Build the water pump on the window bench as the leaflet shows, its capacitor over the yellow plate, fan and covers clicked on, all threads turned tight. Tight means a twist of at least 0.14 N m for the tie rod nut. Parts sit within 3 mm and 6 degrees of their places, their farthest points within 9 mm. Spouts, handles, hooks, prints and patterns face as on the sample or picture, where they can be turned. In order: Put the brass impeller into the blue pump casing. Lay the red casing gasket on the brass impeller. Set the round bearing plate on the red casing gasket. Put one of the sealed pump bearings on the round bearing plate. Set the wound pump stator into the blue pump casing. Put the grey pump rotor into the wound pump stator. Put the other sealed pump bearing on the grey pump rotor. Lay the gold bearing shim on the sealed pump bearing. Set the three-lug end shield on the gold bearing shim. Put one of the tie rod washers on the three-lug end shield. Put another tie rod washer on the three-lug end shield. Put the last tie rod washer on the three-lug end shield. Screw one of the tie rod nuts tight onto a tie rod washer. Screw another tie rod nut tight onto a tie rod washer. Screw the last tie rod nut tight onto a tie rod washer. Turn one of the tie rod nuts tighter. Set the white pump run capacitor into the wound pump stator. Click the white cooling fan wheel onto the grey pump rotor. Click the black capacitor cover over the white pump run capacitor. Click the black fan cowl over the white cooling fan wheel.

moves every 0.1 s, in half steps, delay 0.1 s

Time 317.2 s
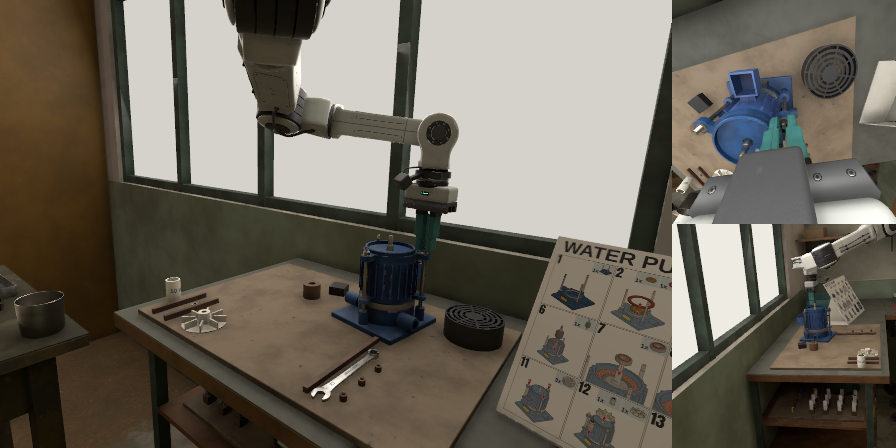C511 R548549440498600501560502420011e471477462

R500502500498612501500
R500502500497612502500e514464509
R500502500498610504500
R500502500497610502500
R500502500497610502500e512472506
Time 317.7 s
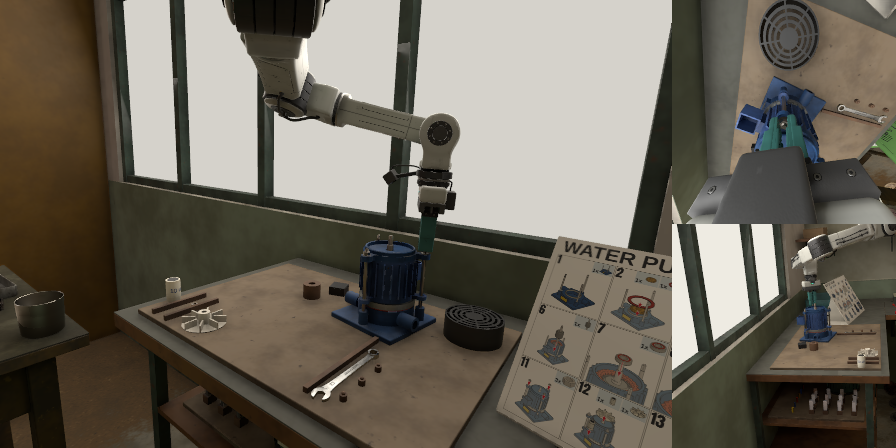C511 R548549440497600501462500407011e475468464

R500502500497610502500
R500502500495610504500e503502500
R500502500495610504500
R500500500495610504500
R500500500495612504500e502506499
